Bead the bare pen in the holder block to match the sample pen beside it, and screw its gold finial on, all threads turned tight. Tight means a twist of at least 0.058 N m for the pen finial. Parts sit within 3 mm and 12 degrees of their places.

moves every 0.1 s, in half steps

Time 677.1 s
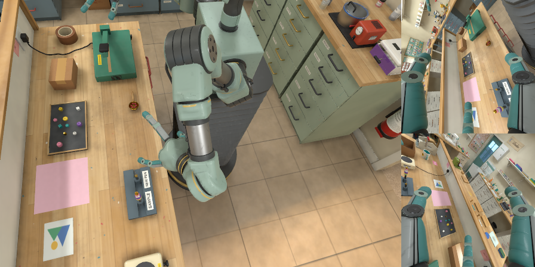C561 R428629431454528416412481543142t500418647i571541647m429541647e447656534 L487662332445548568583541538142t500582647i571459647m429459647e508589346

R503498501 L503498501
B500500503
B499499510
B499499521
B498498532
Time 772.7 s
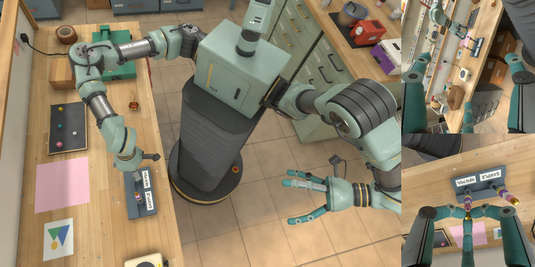C561 R464715326501600500452500412008t500487631i511505632m490505632e431648388 L583662295414548514536541584142t500582647i571459647m429459647e589589319

R499510503
R499510503
R499508503
R499508503
R502508504
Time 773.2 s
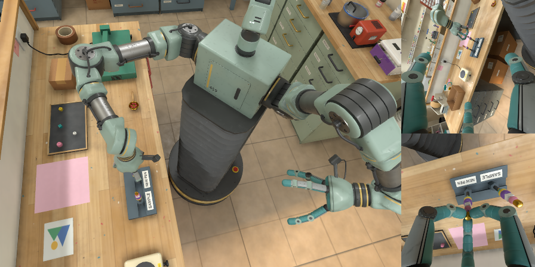C561 R464717326501600500452500412008t500487631i511505632m490505632e430649388 L582662295414548514536541584142t500582647i571459647m429459647e589589319

R502510504
R502510504
R499508503
R499504503
R499498503
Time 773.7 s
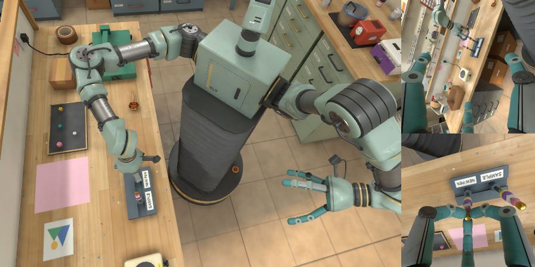C561 R464719326500600500452500412008t500487631i511505631m490505632e430650388 L583662295414548514536541584142t500582647i571459647m429459647e589589319

hold
hold
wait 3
R502498504501546502500
R500498504501592502500
R500498504500634500500
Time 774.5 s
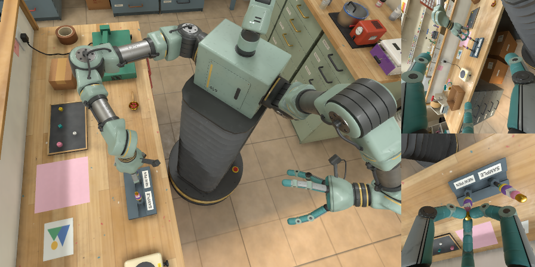C561 R464719326500600500432500427008t500487631i511505631m490505632e430651387 L583662295414548514536541584142t500582647i571459647m429459647e589589319

R500498504500650500500
R499498503498658501500
R499498503500660500500e497536499
R499498503500660500500
R499498503500660500500
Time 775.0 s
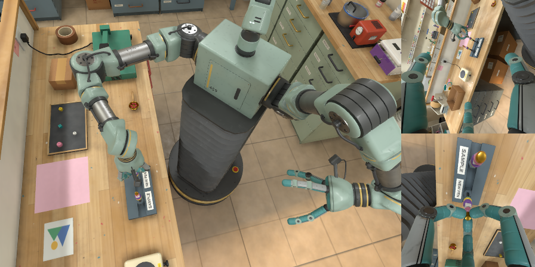C561 R464719326500600500402500520008t500487631i511505631m490505632e430656388 L583662295414548514536541584142t500582647i571459647m429459647e589589319

R500498504500660500500
R500498504500660500500
R500498504500660500500e501542497 Le496502495
R500498504500660500500
R501498502500660500500
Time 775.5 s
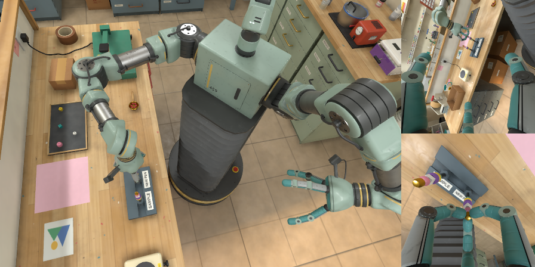C561 R464719326501600500468500595008t500487631i511505632m490505632e429663388 L583662295414548514536541584142t500582647i571459647m429459647e589589319

R501498502501660502500
R501500502501660502500
R502498504501660502500e508546494
R502498504500660500500
R502498504500660500500
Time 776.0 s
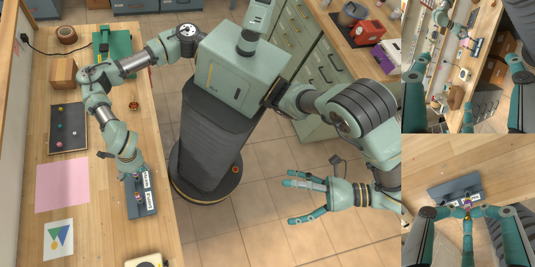C561 R464719326500600500557500582008t500487631i511505632m490505632e430671387 L583662295414548514536541584142t500582647i571459647m429459647e589589319

R499498503500660500500e506522495
R499498503500660500500e505512496
R499498503500660500500e500500500
R502498504500660500500e500500500
R502498504500660500500e501496497
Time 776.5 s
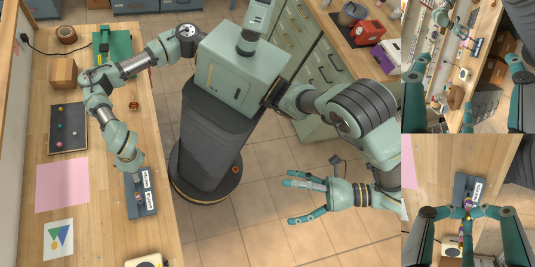C561 R464719326500600500600500492008t500487631i511505632m490505632e431674387 L583662295414548514536541584142t500582647i571459647m429459647e589589319

R501498502500660500500
R499498503500660500500e503504496
R499498503500652500500
R499498503500614500500
R500498504500568500500
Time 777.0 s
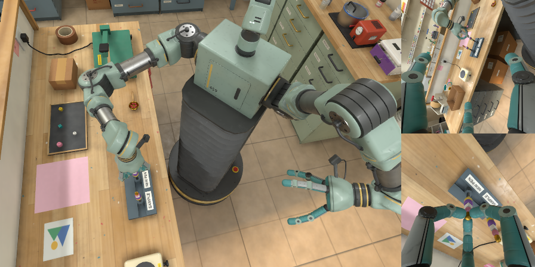C561 R464719326500600500543500410008t500487631i511505632m490505632e431675387 L583662295414548514536541584142t500582647i571459647m429459647e589589319

hold
hold
R501498502500504500500
hold
hold
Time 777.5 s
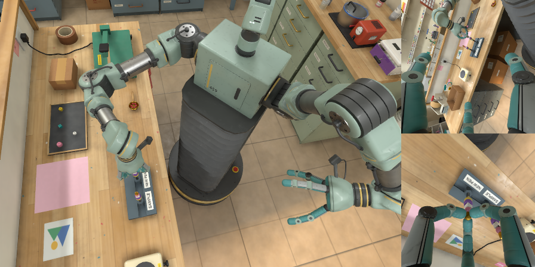C561 R464719326500600500535500406008t500487631i511505632m490505632e431675387 L583662295414548514536541584142t500582647i571459647m429459647e589589319

hold
R500498504500498500500i498499499m501499499
R500498504500488500500t500501500i499500500m501500500
R500498504500450500500t500499500i501501500m499501500
R499498503500408500500t500497500i502501500m498501500
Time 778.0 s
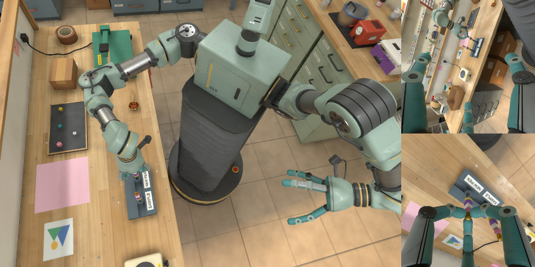C561 R464719326500600500541500409009t500487632i512506632m489506632e431675387 L583662295414548514536541584142t500582647i571459647m429459647e589589319

R499498503500374500500
R499498503500358500500
R499498503499352498500i501501500m498501500
R501496502499350498500
R501496502499350498500t500499501
